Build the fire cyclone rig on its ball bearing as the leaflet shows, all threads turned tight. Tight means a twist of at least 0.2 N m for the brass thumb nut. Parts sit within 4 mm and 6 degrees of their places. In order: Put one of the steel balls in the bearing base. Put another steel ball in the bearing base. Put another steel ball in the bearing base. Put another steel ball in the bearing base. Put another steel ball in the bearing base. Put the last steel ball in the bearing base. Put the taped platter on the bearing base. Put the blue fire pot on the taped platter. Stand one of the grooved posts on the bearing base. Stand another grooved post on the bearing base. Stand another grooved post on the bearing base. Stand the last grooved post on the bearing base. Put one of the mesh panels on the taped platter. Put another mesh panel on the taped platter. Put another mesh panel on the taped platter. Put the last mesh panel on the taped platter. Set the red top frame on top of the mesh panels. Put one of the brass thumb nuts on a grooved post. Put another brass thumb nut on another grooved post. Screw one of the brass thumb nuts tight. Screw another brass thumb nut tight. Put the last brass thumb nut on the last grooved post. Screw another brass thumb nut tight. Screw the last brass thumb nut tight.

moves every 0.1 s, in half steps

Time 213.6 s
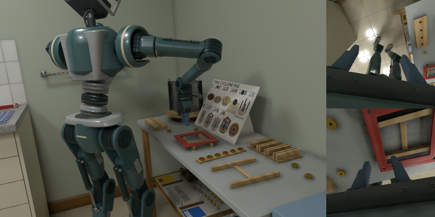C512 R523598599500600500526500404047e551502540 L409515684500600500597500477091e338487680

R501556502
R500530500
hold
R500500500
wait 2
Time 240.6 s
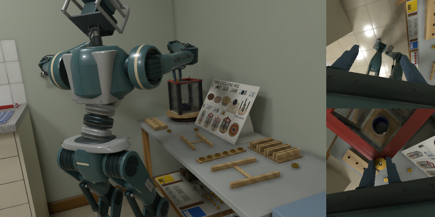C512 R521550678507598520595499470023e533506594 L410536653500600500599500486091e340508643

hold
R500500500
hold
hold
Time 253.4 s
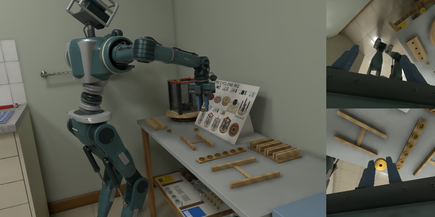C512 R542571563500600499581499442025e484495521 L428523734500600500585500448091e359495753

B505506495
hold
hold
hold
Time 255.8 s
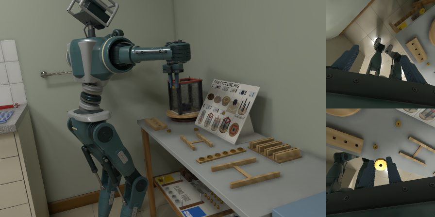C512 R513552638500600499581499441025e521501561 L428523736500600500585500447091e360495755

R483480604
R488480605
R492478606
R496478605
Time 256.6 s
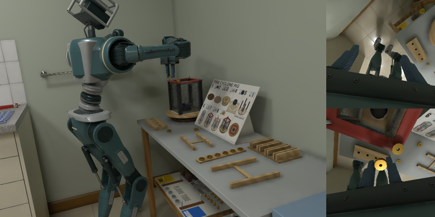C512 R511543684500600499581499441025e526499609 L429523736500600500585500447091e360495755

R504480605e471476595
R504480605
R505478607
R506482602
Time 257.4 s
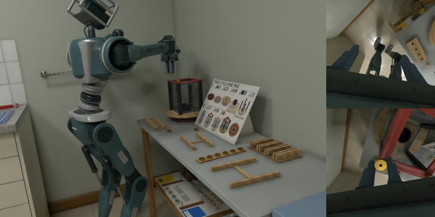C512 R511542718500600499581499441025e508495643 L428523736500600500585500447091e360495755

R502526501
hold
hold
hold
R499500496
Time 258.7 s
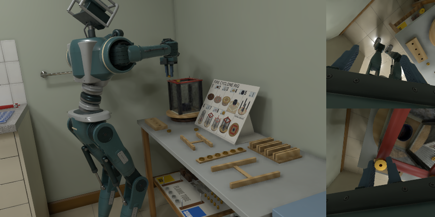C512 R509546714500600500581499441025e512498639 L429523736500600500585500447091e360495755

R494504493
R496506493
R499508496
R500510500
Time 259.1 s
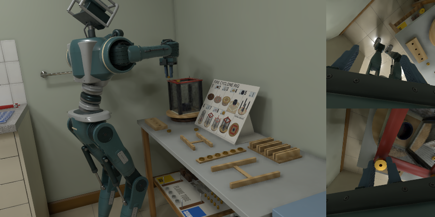C512 R508547713500600500581500441025e513499638 L429523736500600500585500447091e360495755

R500512500
R500512500
R500510500
R500510500
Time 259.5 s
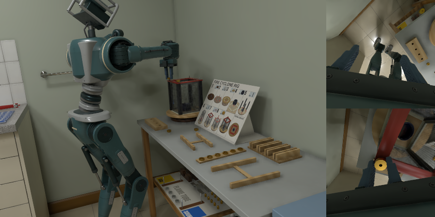C512 R508550713500600500581500441025e513500638 L429523736500600500585500447091e360495755

R500510500
R500500500
hold
hold
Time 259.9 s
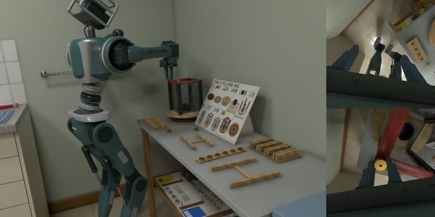C512 R508550713500600500581500441025e513500638 L429523736500600500585500447091e360495755

hold
hold
hold
R500500500500500500511
hold
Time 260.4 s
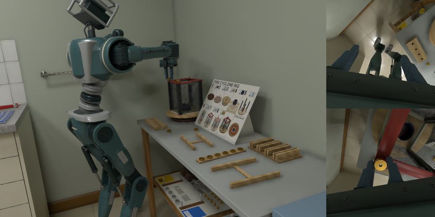C512 R508550713500600500581500441033e513500638 L429523736500600500585500447091e360495755

hold
hold
R500490500
R501466498
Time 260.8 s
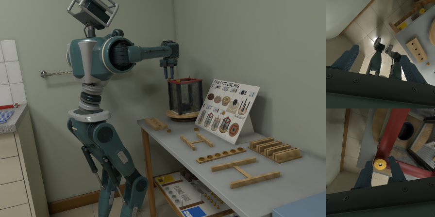C512 R508548713500600500581499441036e513500638 L429523736500600500585500447091e360495755

R505452482500490500500
R518464447500466500500
R531480417500444500500
R537492402500436500500
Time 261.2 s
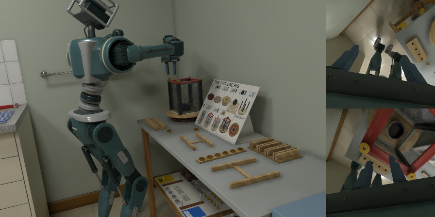C512 R513541700501600500594499467036e519497628 L429523736500600500585500447091e360495755

R538498398500434500500e541498401
R537498396498432501500
R537498396498432501500
R537500396498432501500
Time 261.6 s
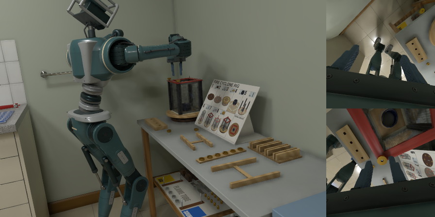C512 R522541678501600500598499517036e526498606 L428523736500600500585500447091e360495755

R538498398498434501503
R538498398498434501500
R538498398500432500500
R537498396500432500500e487498402
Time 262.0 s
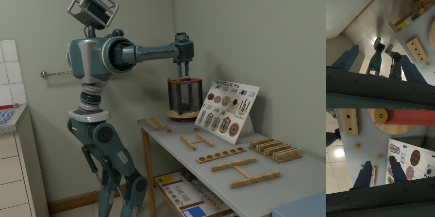C512 R530540655500600501578499563039e527500584 L429523736500600500585500447091e360495755

R537500401498432501500e482496405
R536508405498432501500e476498413
R533522416500436500500
R526542430500448500500
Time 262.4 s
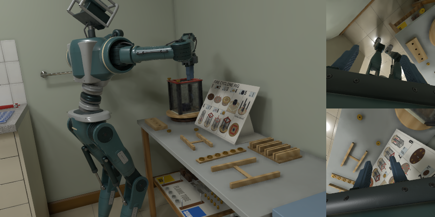C512 R538544635500600500540500592039e522500564 L428523736500600500585500447091e360495755

R520564447499464498500
R512590468
R506604486498496501500
R503608497
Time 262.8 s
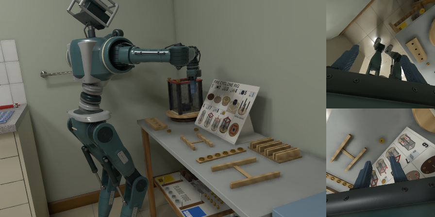C512 R540564629500600499529501596039e519504557 L428523736500600500585500447091e360495755

R502608499
R500608500
R501608502
R501610502e506526521
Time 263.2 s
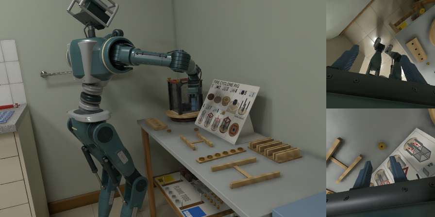C512 R540588629500600499529501596039e519511559 L428523736500600500585500447091e360495755

R500602500
R502588499
R500574500
R501556502
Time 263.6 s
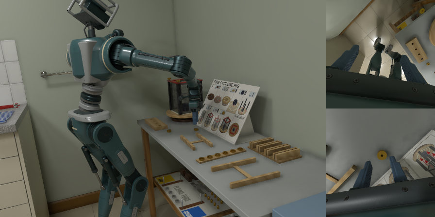C512 R540606629500600499529501596039e520517564 L429523736500600500585500447091e360495755

R500538500
R500518500
hold
hold
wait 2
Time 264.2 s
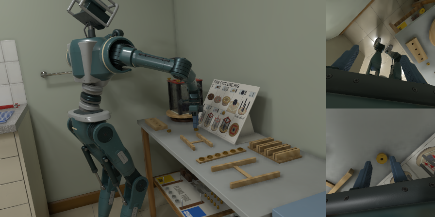C512 R540610629500600499529501596039e520519566 L429523736500600500585500447091e360495755

R501512504500502500500
R500526506
R499530504
R501524502
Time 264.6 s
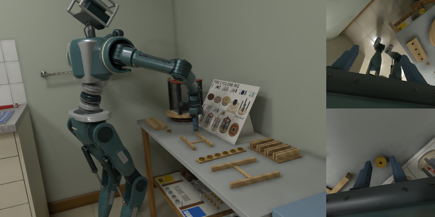C512 R540614630500600499529501596039e520522568 L429523736500600500585500447091e360495755

R500514500
hold
hold
R501500502499500498461
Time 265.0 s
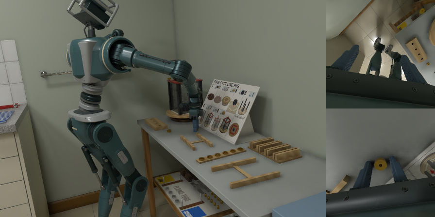C512 R540616630500600499529501596039e520522568 L429523736500600500585500447091e360495755

hold
hold
hold
hold
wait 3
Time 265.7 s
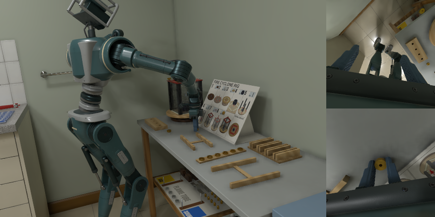C512 R540616630501600499529501596023e520523568 L429523736500600500585500447091e360495755

R500474500
R499446498
R499420498
R500404500
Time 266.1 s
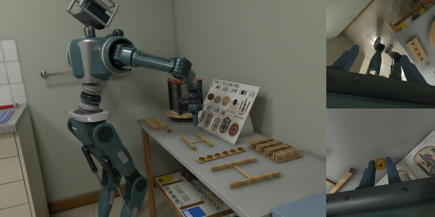C512 R540606630501600499530500596023e520518565 L429523736500600500585500447091e360495755

R502394506
R502396514501498502500
R506402529501488502500e508470508
R509408547500478500500e517472531
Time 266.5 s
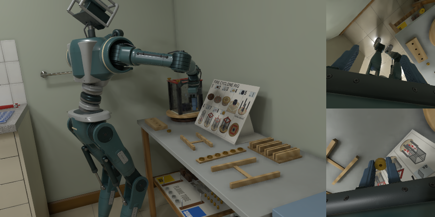C512 R541583633500600500526500597023e521511563 L429523736500600500585500447091e360495755

R513416563500468500500
R516426572498464501500
R518432580500462500500
R517436583500462500500
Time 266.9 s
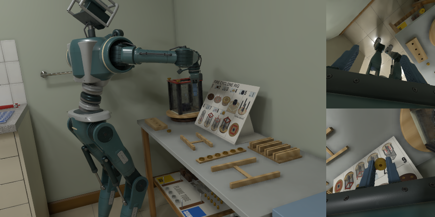C512 R544566649500600499501501600023e525507576 L429523736500600500585500447091e360495755

R517436584500462500500
R517436584500462500500
R519436584502462499500
R519436584502462499500
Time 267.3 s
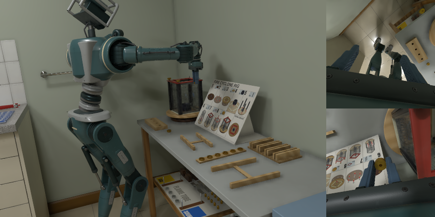C512 R548552667500600499472500596023e528503595 L429523736500600500585500447091e360495755

R519436584499462498500
R516440581499464498500e483460594
R515460569501470498500e481470580
R512488551502476499500e481486559
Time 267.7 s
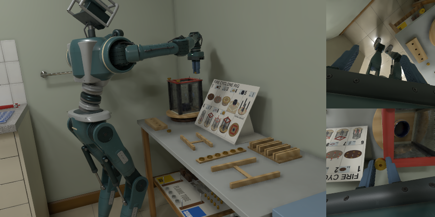C512 R551540684500600499448501585023e524496615 L428523736500600500585500447091e360495755

R508516527
R505530509
R502524499
hold
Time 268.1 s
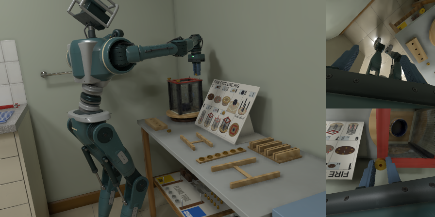C512 R552544688500600500443500582023e523497619 L429523736500600500585500447091e360495755

hold
hold
R502502499500496500500
R505504503499490498500
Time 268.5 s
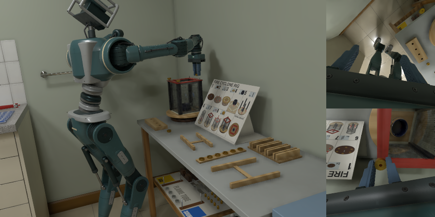C512 R553544688500600500441500581023e523497619 L429523736500600500585500447091e360495755

R505504505499488498500
R508506506500486500500
R508506506500486500500
R508504506500486500500
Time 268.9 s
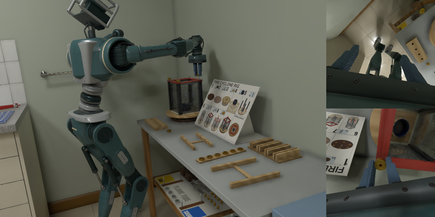C512 R554546689501600500433501575023e522498621 L429523736500600500585500447091e360495755

R508504506500486500500
R508506506500486500500
R505506505499488498500
R505504505499490498500
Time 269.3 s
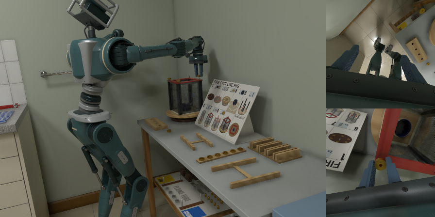C512 R556547690501600499426501568023e521498623 L429523736500600500585500447091e360495755

R505506503500492500500
R502508501
R500510500
R500510500
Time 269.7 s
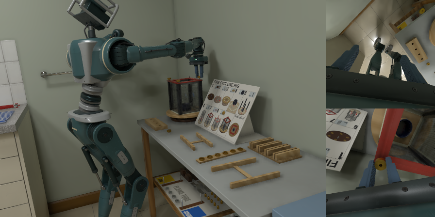C512 R556549691501600499425501566023e521499624 L429523736500600500585500447091e360495755

R500510500
R500510500
R500510500
R500510500
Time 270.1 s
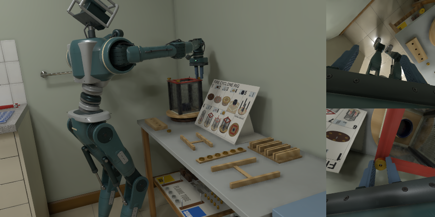C512 R556550691501600500425501566023e521500624 L428523736500600500585500447091e360495755

R500500500
hold
hold
hold
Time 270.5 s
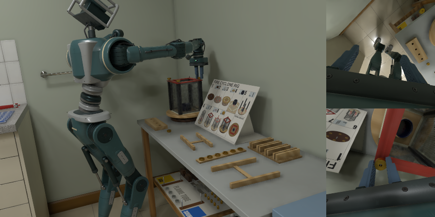C512 R556550691501600499425501566023e521500624 L428523736500600500585500447091e360495755

hold
hold
L523504494500488500496e519490503
L550510484500474500489e543476505
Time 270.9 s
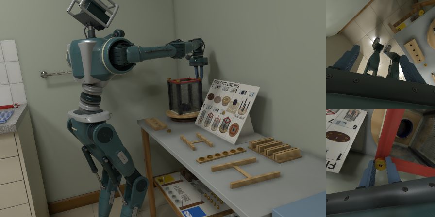C512 R556550691501600499425501566023e521500624 L432524735500600500588500452083e362494755

L575516477500462500500e566470505
L590518473500454500493e584478504
L598520471500450500500e595484498
L600520470500448500492
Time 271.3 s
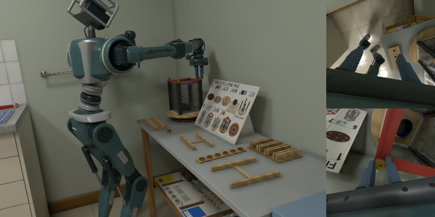C512 R556550691501600499425501566023e521500624 L451528729499600500599501486069e380489756

L600520470499448498500
L598520471499450498493
L600520470499448498500
L600520470499448498492
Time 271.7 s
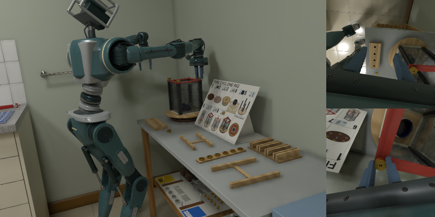C512 R556550691501600499425501566023e521500624 L473532722500600500597500524054e401488751

L600522470500448500500
L600520470500448500493
L600520470501448498500
L598520471501450498493
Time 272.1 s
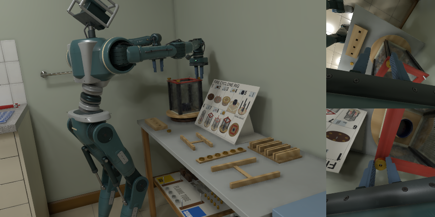C512 R556550691501600499425501566023e521500624 L495536716500600500580500560039e421489741

L592520472499452498500
L583522477499456498500
L554528485500472500500
L523532494500490500500
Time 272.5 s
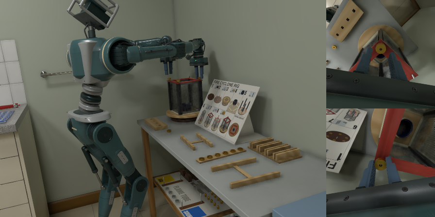C512 R556550691501600499425501566023e521500624 L509542711499600500562500578036e435491728

L506522500499498498500
L501508502
hold
hold
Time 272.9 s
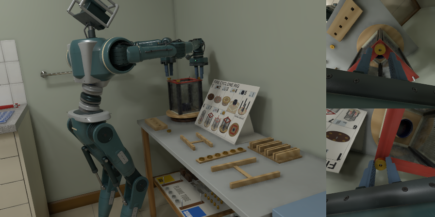C512 R556550691501600499425501566023e521500624 L509544711500600500562500579036e435493728

hold
hold
L500502500
hold
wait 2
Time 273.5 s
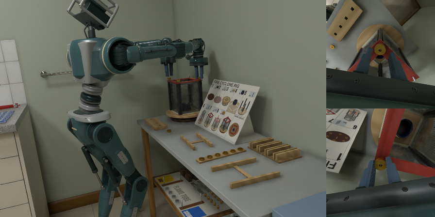C512 R556550691501600499425501566023e521500624 L509544711500600500562500579036e435493728

L498510501
L496522501
L496526501
L496520501500500500464
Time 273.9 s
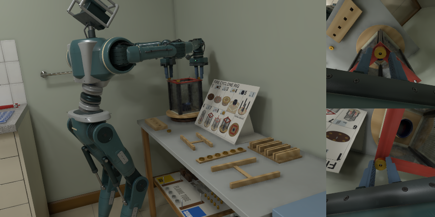C512 R556550691501600499425501566023e521500624 L509547711500600500562500578036e435495729

L498512501
hold
hold
hold
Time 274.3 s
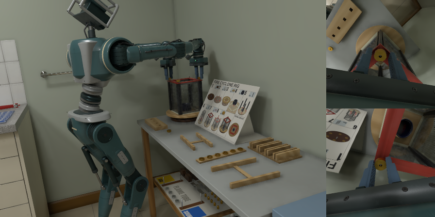C512 R556550691501600499425501566023e521500624 L509549711500600500562500578033e435495729

hold
hold
hold
R500500500500508500500 L500500500500508500500
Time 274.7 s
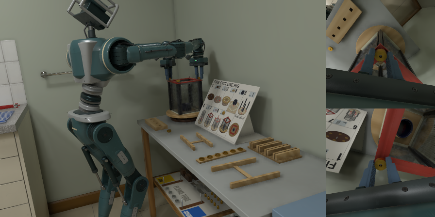C512 R556550691501600499425501566023e521500624 L509549711500600500562500578025e435495729

R499500498500548500500 L500500500500546500500
R499500498500590500500 L500500500500590500500
R500500500501610502500 L500500500500610500500
R500500500501616502500 L500500500500614500500
